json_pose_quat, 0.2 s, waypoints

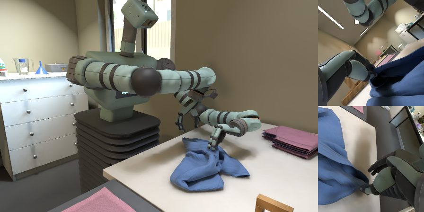R 417 51 88, 14 18 -97, -58 -78 -23, 40, tips 13 13 104, 18 65 105, 3 66 105. L 557 -21 73, -13 -69 -71, 12 70 -70, 0, tips 13 -35 104, 18 -41 105, 3 -38 105. Base. Camera 863 -608 366, -66 71 -23, 73 68 1
{"right": {"position": [0.417, 0.051, 0.088], "rotation": [0.106, -0.943, 0.314, -0.040], "gripper": 0.040, "thumb": [0.013, 0.013, 0.104], "index": [0.018, 0.065, 0.105], "middle": [0.003, 0.066, 0.105]}, "left": {"position": [0.557, -0.021, 0.073], "rotation": [0.036, -0.079, -0.921, 0.379], "gripper": 0.000, "thumb": [0.013, -0.035, 0.104], "index": [0.018, -0.041, 0.105], "middle": [0.003, -0.038, 0.105]}, "base": [0.000, 0.000, 0.000]}

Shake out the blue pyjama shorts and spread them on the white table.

{"right": {"position": [0.418, 0.055, 0.086], "rotation": [0.106, -0.914, 0.389, -0.050]}, "left": {"position": [0.558, -0.022, 0.072], "thumb": [0.017, -0.063, 0.089], "index": [0.015, -0.022, 0.095], "middle": [0.005, -0.028, 0.099]}}
